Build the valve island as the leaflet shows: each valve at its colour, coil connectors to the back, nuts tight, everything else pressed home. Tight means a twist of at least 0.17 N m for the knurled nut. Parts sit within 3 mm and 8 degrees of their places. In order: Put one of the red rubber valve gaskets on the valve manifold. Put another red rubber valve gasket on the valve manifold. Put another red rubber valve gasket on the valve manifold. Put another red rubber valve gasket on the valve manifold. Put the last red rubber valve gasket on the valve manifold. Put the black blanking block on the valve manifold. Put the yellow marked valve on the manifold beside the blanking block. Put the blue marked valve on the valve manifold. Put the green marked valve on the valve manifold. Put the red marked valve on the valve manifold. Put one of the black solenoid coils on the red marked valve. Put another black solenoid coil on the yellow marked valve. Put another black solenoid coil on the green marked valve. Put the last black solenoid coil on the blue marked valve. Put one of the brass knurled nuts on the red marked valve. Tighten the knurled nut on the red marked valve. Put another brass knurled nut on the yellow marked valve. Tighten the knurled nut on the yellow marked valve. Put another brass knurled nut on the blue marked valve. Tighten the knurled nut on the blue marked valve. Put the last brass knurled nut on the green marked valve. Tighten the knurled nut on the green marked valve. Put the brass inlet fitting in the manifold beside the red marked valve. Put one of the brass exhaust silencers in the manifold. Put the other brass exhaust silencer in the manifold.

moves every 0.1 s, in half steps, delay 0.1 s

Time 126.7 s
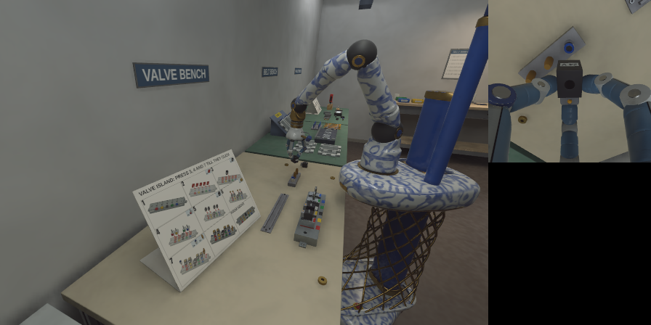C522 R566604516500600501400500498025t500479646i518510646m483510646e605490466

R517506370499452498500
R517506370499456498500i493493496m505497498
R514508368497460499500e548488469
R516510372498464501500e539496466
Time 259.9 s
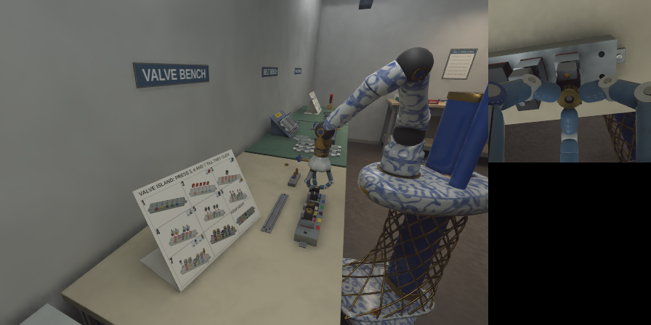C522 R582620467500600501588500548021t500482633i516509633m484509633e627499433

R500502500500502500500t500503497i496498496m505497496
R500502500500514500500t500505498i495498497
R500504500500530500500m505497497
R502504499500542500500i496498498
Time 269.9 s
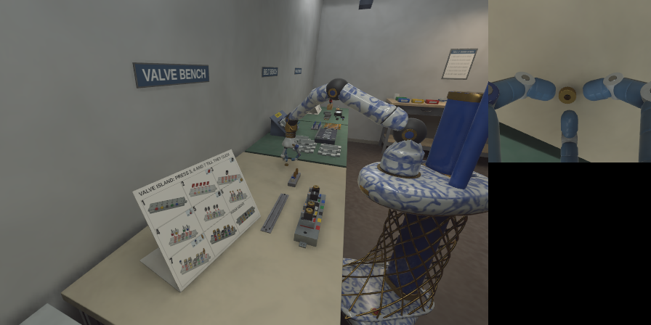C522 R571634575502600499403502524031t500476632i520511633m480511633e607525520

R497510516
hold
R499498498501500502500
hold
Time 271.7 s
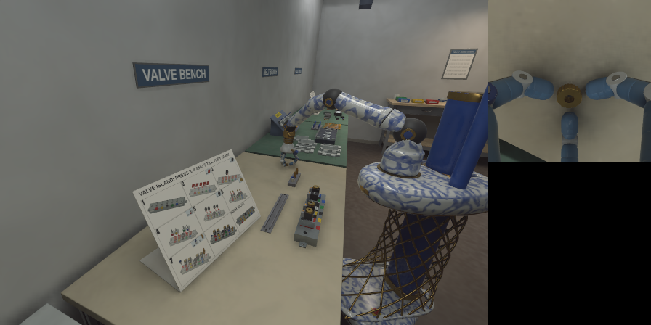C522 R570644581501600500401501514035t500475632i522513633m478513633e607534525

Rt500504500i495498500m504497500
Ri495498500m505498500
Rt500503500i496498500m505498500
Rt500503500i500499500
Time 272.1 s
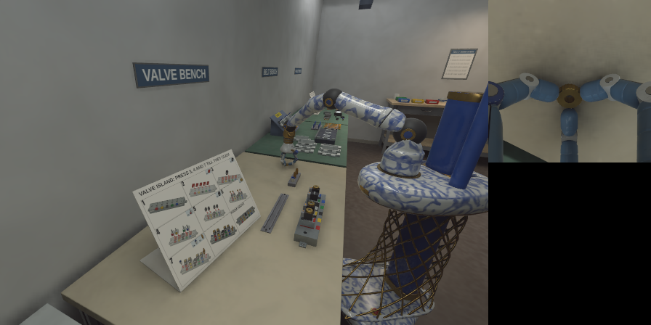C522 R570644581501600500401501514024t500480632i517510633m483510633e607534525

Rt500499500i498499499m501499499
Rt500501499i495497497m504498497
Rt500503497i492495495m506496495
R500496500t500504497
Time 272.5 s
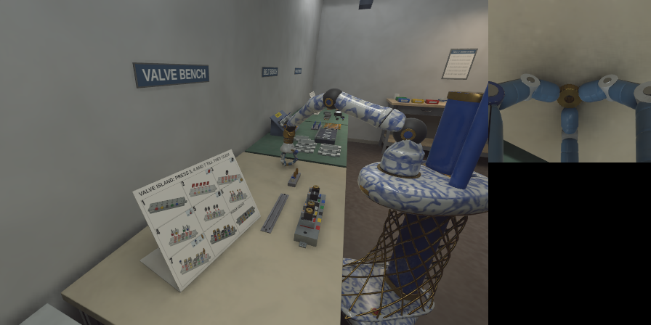C522 R570643581501600500401501514021t500480632i516509633m485509633e607534525

R499478498500496500500t500502499i496498498m503498499
R500454496500488500500t500502499m503498499
R501422485500470500500i496498497m503498498
R501398470500454500500t500503498i495498497m504497497
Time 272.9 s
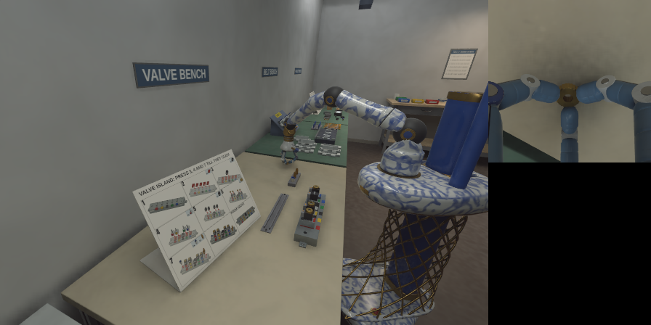C522 R570639581501600500400501510019t500481632i514508632m486508632e608530524

R503390445499434498500t500506497i493496496m506496496
R505400421499420498500
R505420398499406498500
R505446381499398498500
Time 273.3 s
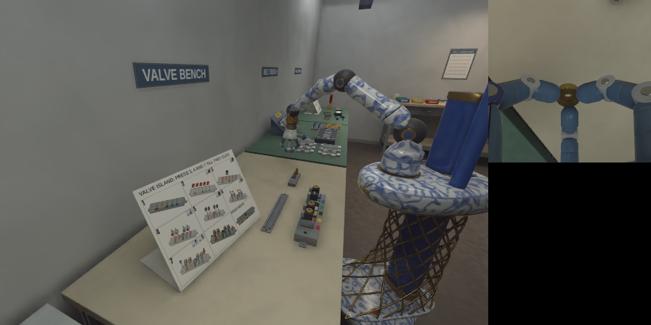C522 R571617570500600500406500465019t500481632i515508632m486508632e615511516

R504472375499392498500m506495496
R506490374499390498500
R507500376499390496500
R505502376499390496500
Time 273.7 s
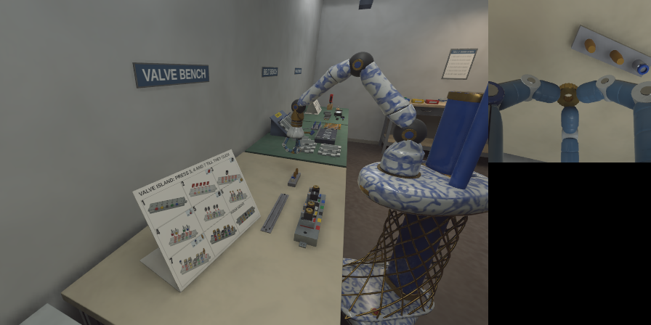C522 R572610544500600501458501409019t500481632i515508633m486509632e623496505

R504502379499390498500
R505502381497390499500e515478467
R507502380497390499500e512482468
R505504376499390498500e511486472
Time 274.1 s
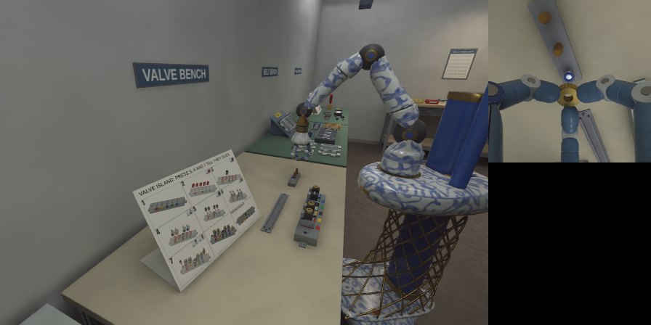C522 R574611518500600501538500408019t500481632i515508633m486509632e627490498

R506506374499392498500e505490474
R505506370497394499500i492496495m505494496
R504508368497402499500
R506510368499410498500e484506485
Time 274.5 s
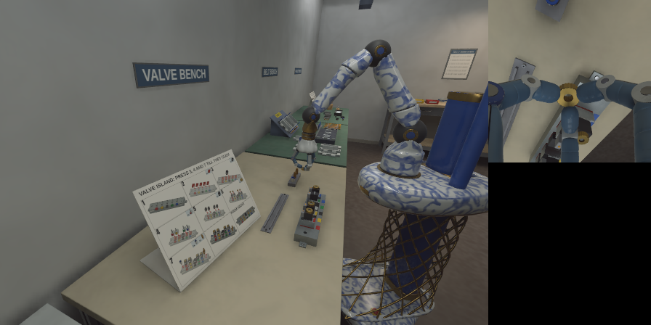C522 R575612491501600501594500465019t500481632i515508633m486508632e629487491

R506512372498424501500e476512494
R505514383498438501500e470516488
R504518409498458501500
R504518437497474499500
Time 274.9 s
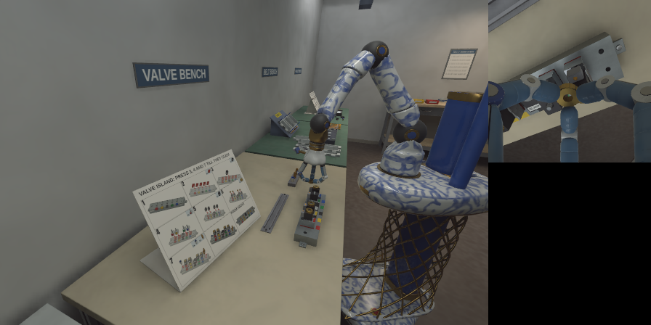C522 R576614464501600501597499523019t500481632i514508633m485508632e624489487

R501512470
R499504492498498501500
hold
hold
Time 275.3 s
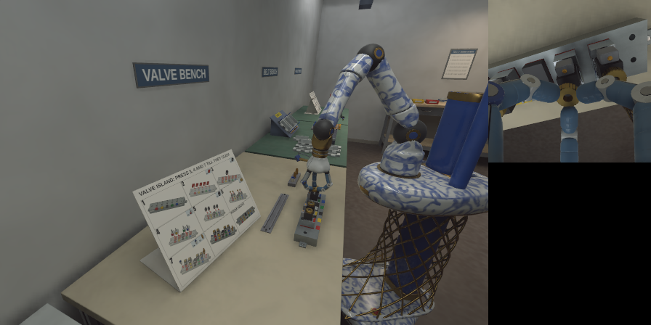C522 R577617455501600500594499534019t500481632i514508632m485508632e620492485

R503500501
R503502501
R504502500
R504502500
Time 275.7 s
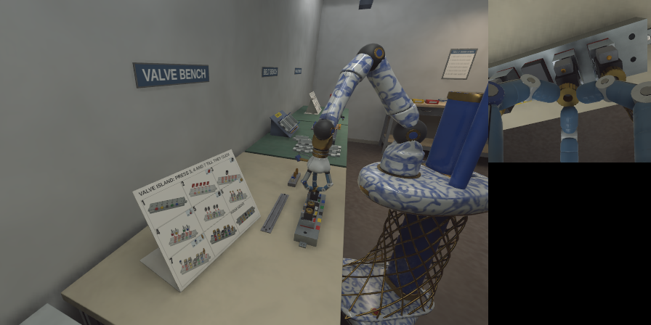C522 R577617455501600500594499534019t500481632i514508632m485508632e620492485

R503504501
R501506502
R500508500
R500508500500508500500
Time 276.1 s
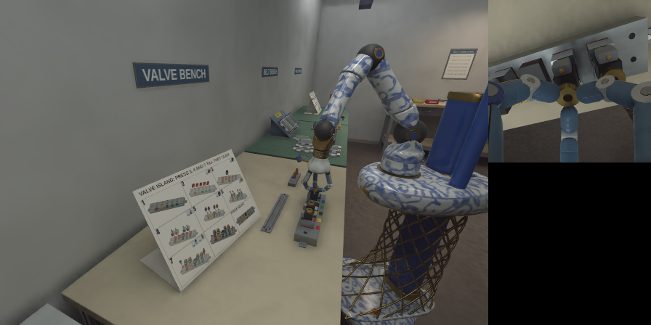C522 R578618456501600500594499534019t500481632i514508632m485508632e620492485

R500506500500546500500
R500504500500588500500i494496496m505494496
R499502498500608500500
R499502498500612500500
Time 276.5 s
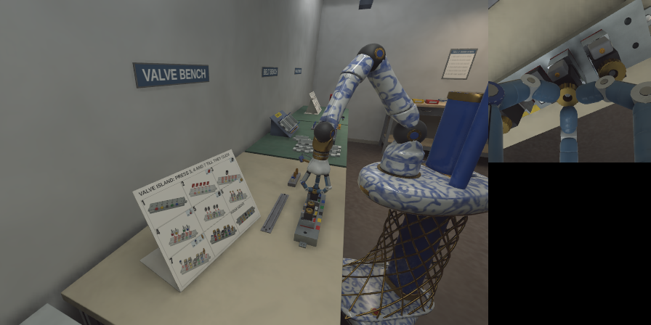C522 R578619455501600500600499501018t500481632i514508632m485507632e619491482

R499502498500612500500
R498504501500612500500
R498502501500614500500
R498502501500614500500
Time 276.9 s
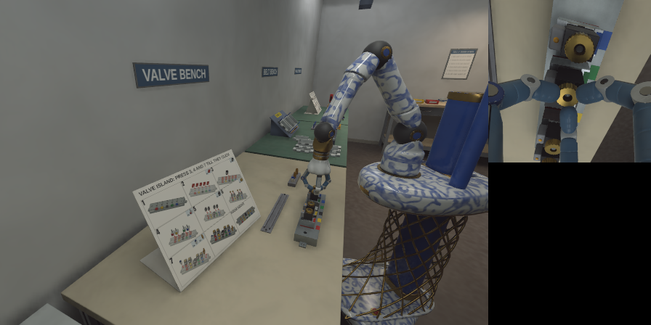C522 R578619455500600500568500427018t500481632i514508632m485507632e621490475

R498502501500614500500
R498502501500614500500
R499502503500612500500
R499502503500612500500e504502464
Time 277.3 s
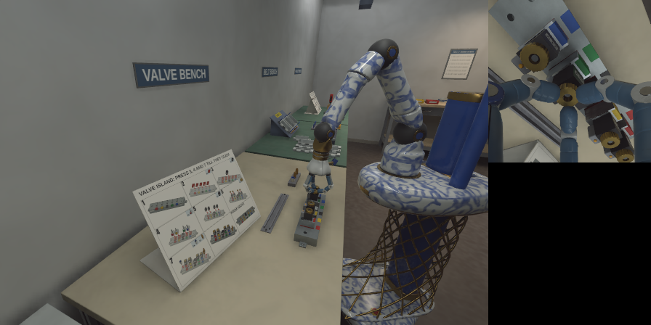C522 R577619455500600500491500400018t500481632i514508632m485508632e622489468

R499502503500614500500
R499502503500614500500
R499502503498614501500
R499502503498614501500
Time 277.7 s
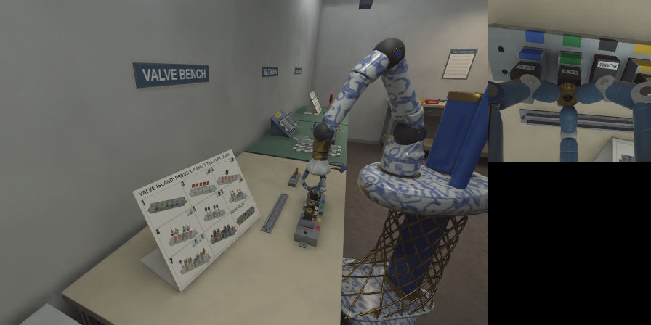C522 R577619455501600501420501440018t500481632i514508632m485507632e623490461

R501502502500614500500
R501504502500612500500
R501504504500612500500
R501502504500614500500i495496497e506508459
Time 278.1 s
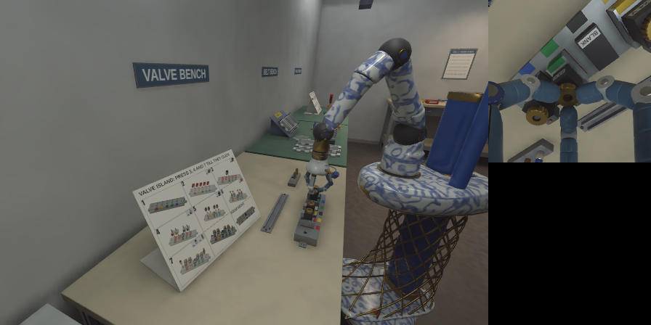C522 R577619456500600500402500519018t500481632i514508632m485508632e624490455

R503502501500614500500
R503504501500614500500
R503504503500612500500
R503502501500612500500
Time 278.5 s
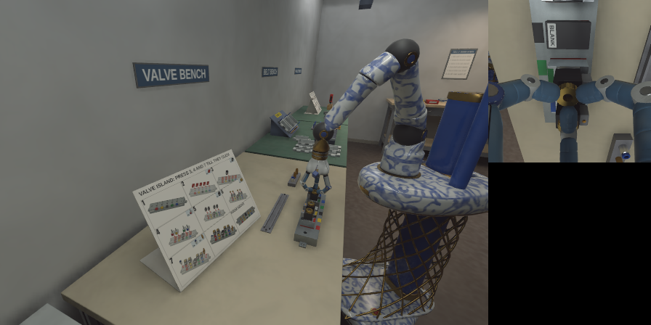C522 R577619456500600500449500586018t500481632i514508632m485507632e625492447

R504502500500614500500
R504504500500614500500
R502504499502614499500
R502504499502612499500
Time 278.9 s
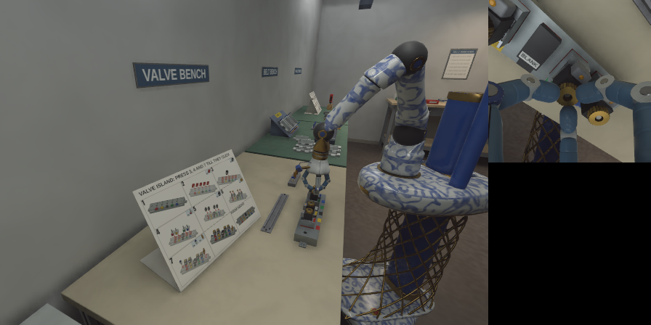C522 R577619456500600500529500596018t500481632i514507632m485507632e627494440

R502504499500612500500
R502504499500614500500e508526452
R501504497500614500500
R501504497500612500500
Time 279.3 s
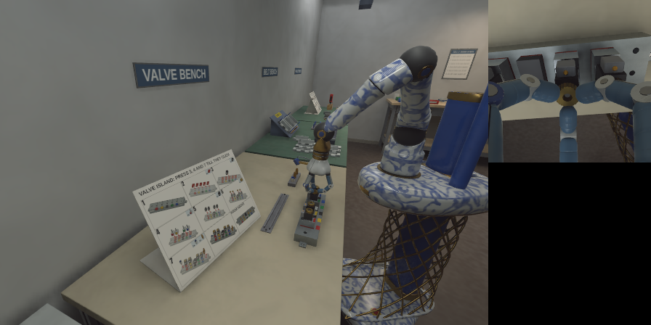C522 R577619456500600501591500542018t500481632i514507632m485507632e629499431

R502504499500612500500
R500504500500606500500
R500502500500566500500
R500502500499526498500
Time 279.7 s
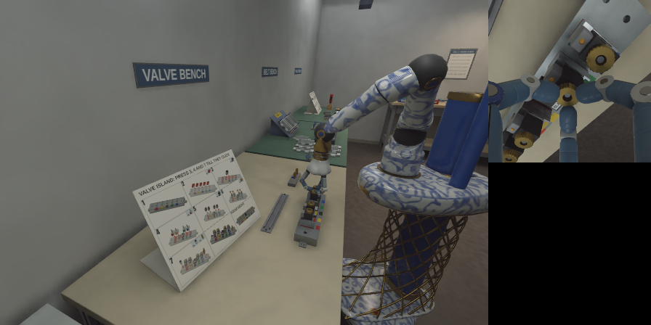C522 R577619456499600501593501463018t500481632i514507632m485507632e630504422

hold
hold
R498504501t500505497i497498498m504496497
R498506501500496500500t500502499i499499499m501499499
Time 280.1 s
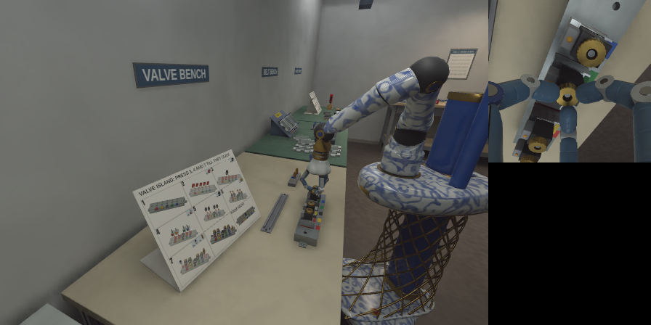C522 R577619456500600501588500453018t500481632i514507632m485507632e630505421

R498504501500482500500t500499500i501500500m499500500
R498504501500462500500t500498500i501500500m499500500
R498504501500430500500t500497500i502501500m498501500e494488517
R499502503500402500500t500497500i503501500m497502500
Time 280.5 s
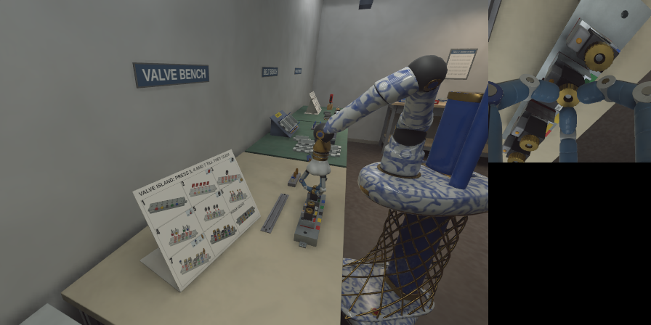C522 R577619456500600501596500471021t500480632i515509632m484507632e630504423

R498502501500388500500t500497500i504501500m497503500
R500500500500386500500t500499500
R500498500500386500500i503502501m498502501
R500498500500386500500
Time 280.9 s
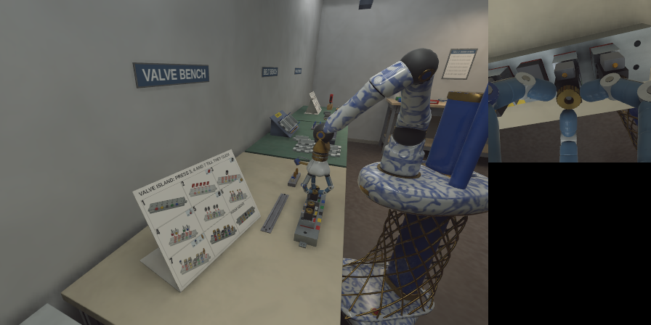C522 R577620456500600501586499551027t500477632i518510632m481510632e628500430

R500500500500388500500t500500501
R500500500500388500500m500501500
R500498500500388500500
R500498500500388500500
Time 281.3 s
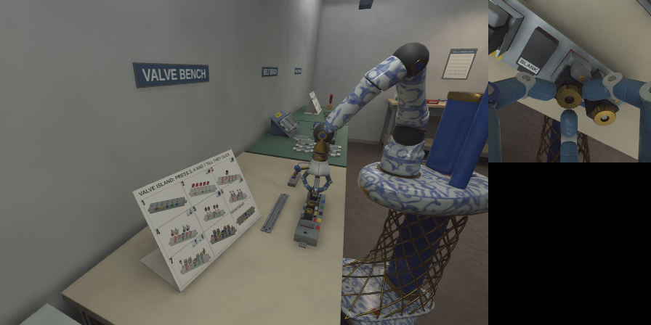C522 R577620456500600501520499598029t500477633i520511633m480511633e627495439

R500500500500386500500
R501500502500388500500
R500498500499388498500
R500500500499388498500
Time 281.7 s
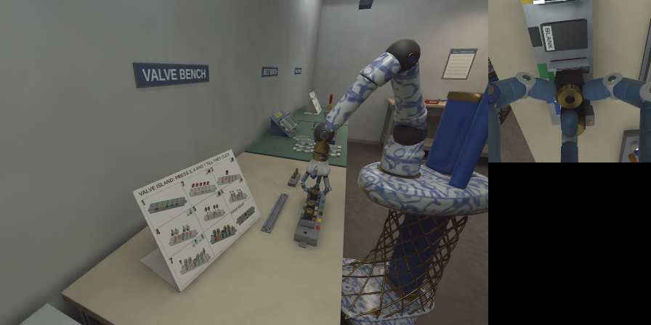C522 R577620456500600501440499580029t500477633i520511633m481511632e625492447

R500500500500388500500
R500500500500388500500
R500500500500388500500
R500500500499388498500
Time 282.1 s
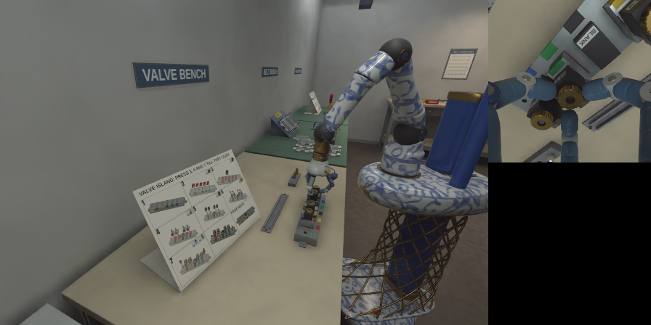C522 R577620456500600501400500508029t500477633i520511633m481511632e624490455

R500498500499388498500e495498526
R500498500500388500500
R500500500500388500500
R501500502500388500500
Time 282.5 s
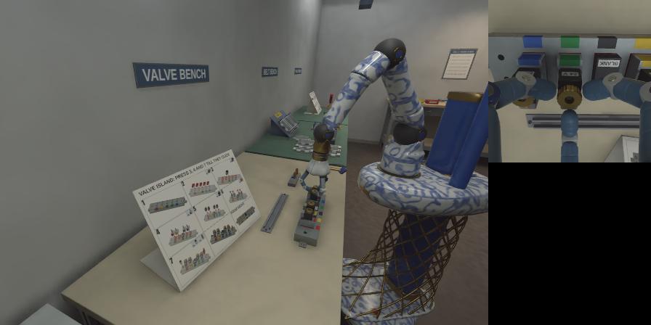C522 R577620455500600500428500431029t500477633i520511633m481511632e623490461

R501500502500388500500
R500500500500388500500
R500500500500388500500
R500500500500388500500
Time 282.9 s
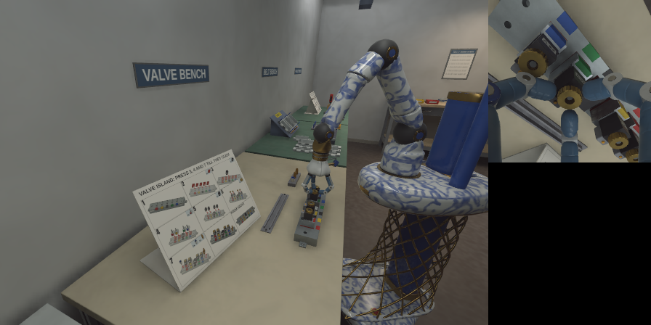C522 R577620455501600500503500400029t500477633i520511633m481511632e621490468

R500500500500388500500
R500500500500388500500
R500500500500388500500
R500500500500388500500
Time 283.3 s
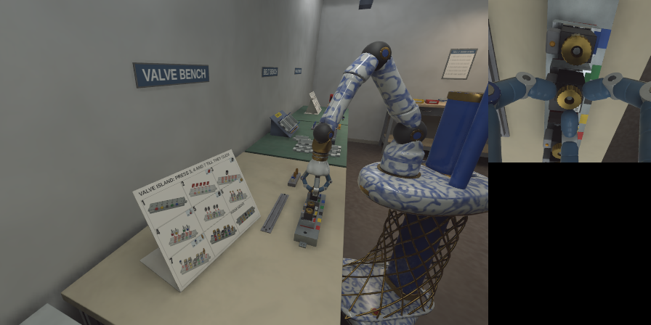C522 R577620455501600500576499435029t500477633i520511633m481511632e620491475

R500500500500388500500
R500498500500388500500
R500500500500386500500
R501500502500394500500e490516548
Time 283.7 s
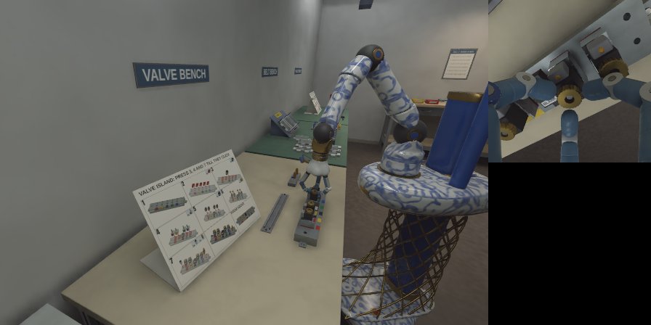C522 R578620455501600500599499514029t500477633i520511633m481511632e618492483

R499500503500436500500
R499500503500478500500e499508520
hold
R502500499500500500500
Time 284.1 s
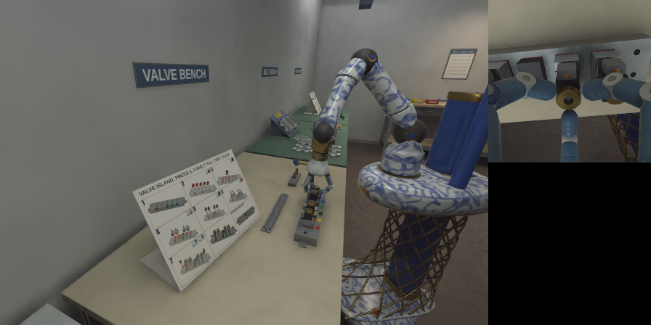C522 R577620455501600500586499552029t500477633i520511633m481511632e617495490

Rt500503500i497499500m502499500
Rt500506500i495498500m504498500
Rt500503500i498499500m502499500
Rt500502498i497498498m503498498
Rt500503497i495497496m505497497
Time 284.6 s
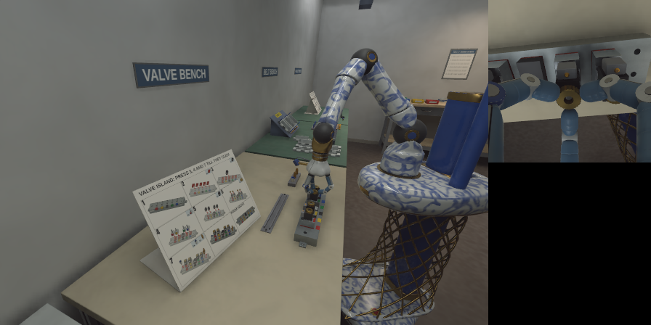C522 R577620455501600500586499552023t500481633i517510633m483510632e617495490

Rt500504497
R500500500500508500500t500501499i498499499m502499499
R500500500498548501500t500501500m502499499
R500500500498590501500
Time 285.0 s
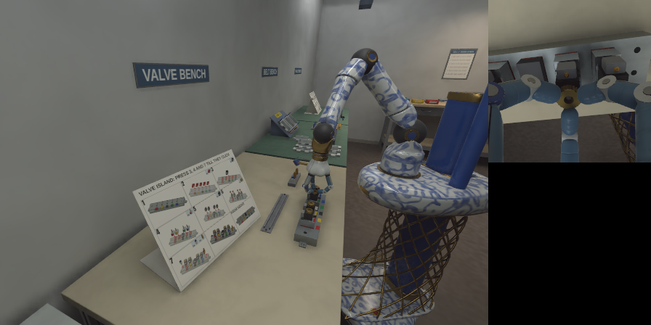C522 R578620455501600500589499546020t500482631i515508631m485509631e617495490

R500500500500610500500
R500502500500614500500t500502499i497499499m503498498
R500502500500614500500t500503499
R500500500500614500500
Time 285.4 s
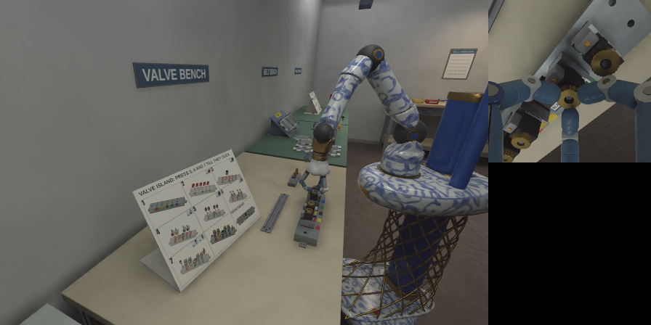C522 R578620455500600500595499468020t500482631i515508631m485509631e619492483

R500500500500614500500m503497499
R500502500500614500500
R500502500500614500500
R500502500500614500500
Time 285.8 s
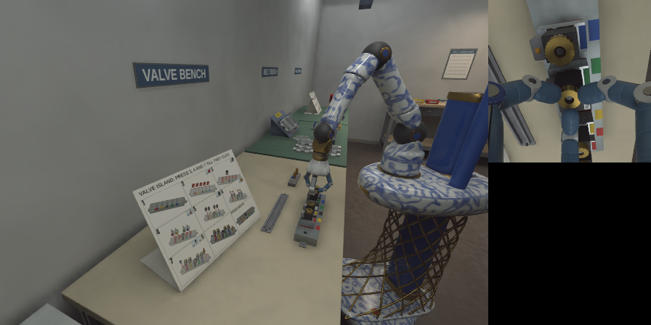C522 R577620455500600500537500407019t500482631i515509631m485510631e620491475

R500502500500614500500
R500502500499614498500
R501502502499616498500
R501502502500616500500
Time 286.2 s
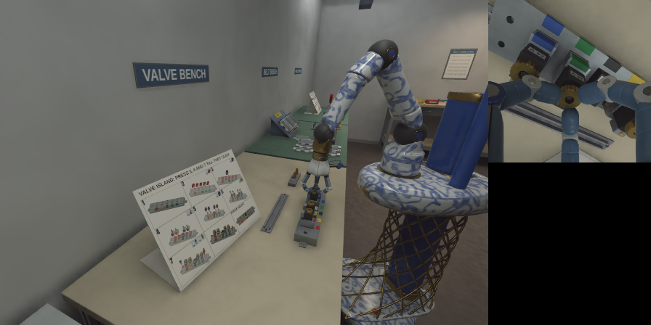C522 R577620455501600500455500411019t500482632i515509631m485510632e621490469

R501502502500614500500
R501502502500612500500
R501502502500614500500
R501502502500616500500e504504460
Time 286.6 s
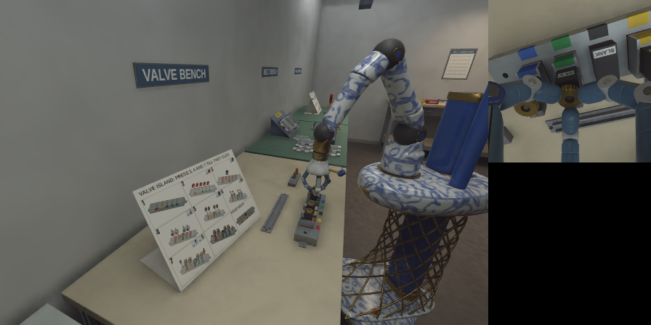C522 R577620456500600500403500476019t500482632i515509631m485510632e623490462

R501502502500614500500
R501502502500614500500
R501502502500614500500
R501504502500614500500
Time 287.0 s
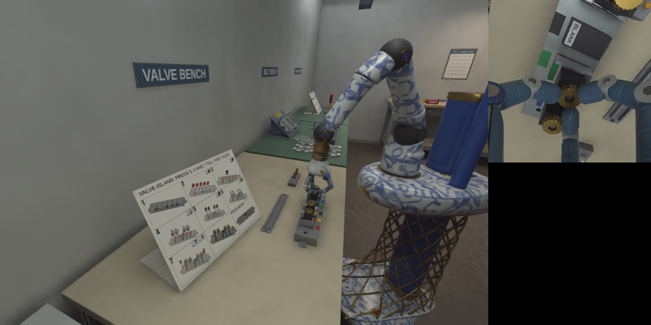C522 R577620456500600501418500557019t500482632i515508631m485510632e624491454

R503504501500614500500
R503502501500614500500
R503504501500614500500t500502500m502496498
R502504499500614500500
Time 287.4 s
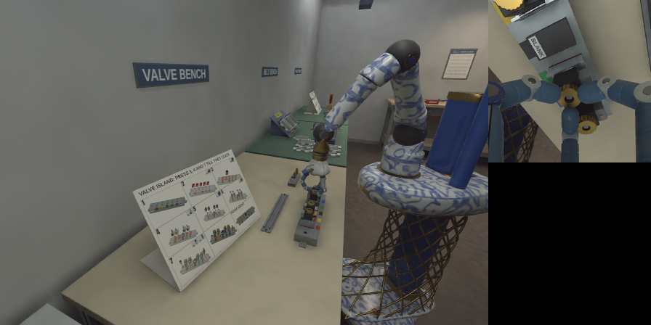C522 R577620456500600501489499599019t500482632i515508631m485509632e625492447

R502504499500614500500
R502504499500614500500
R502504499500616500500
R502504499500614500500
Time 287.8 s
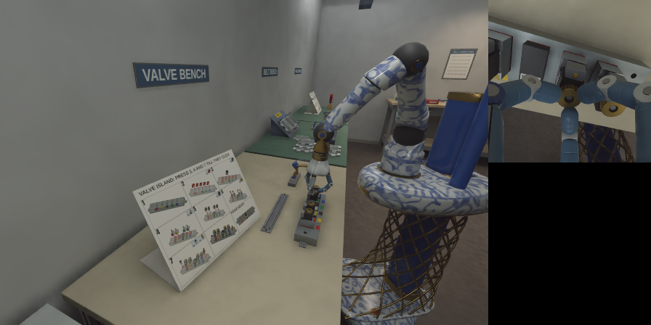C522 R577620456500600500568500573019t500482632i515509631m485509632e627495439

R502504499499614498500e506528449
R502504499501614497500
R502504499502614499500
R500504500500606500500
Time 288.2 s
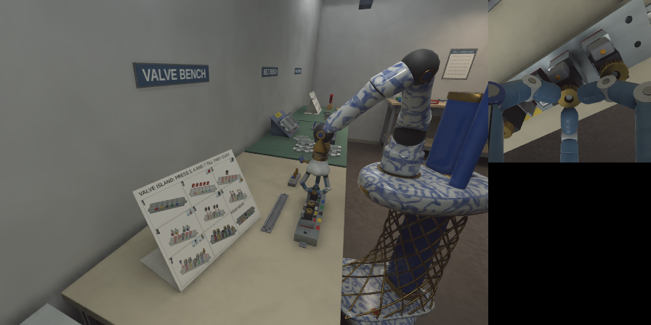C522 R577620456500600501600500496019t500482632i515508631m485509632e628500429

R500504500499566498500
R500504500501524497500
hold
hold
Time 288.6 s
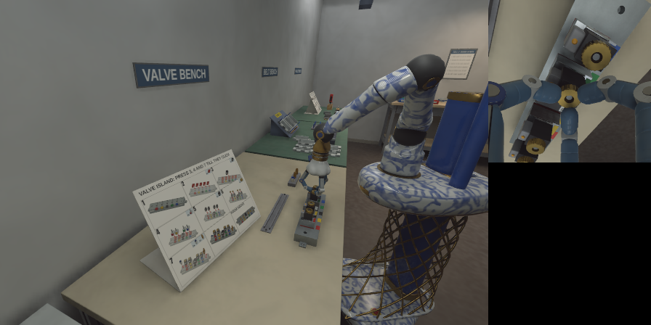C522 R577620456500600501590501457019t500482632i515509631m485509632e629504424

R500502500500498500500i497499499m503498499
Rt500501500i499500500m501499500
Rt500499500i501500500m499500500
Rt500498500i501501500m499501500
Rt500497500i502501500m498501500
Rt500497500i503502500m497502500
R503500501
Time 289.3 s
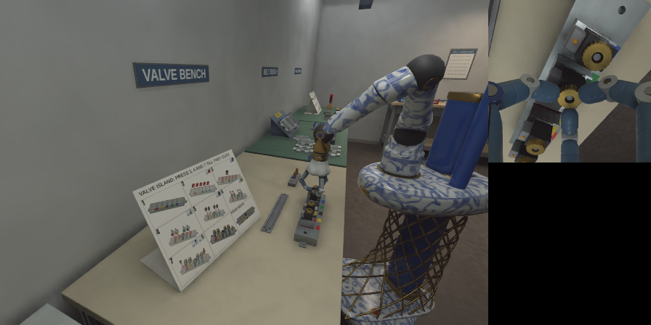C522 R577620456500600501590501457023t500480632i516510631m483510632e629504424

Rt500498500i502501500
R500498500500498500500i502501501m499501501
R500500500500482500500
R500500500500462500500m499500501
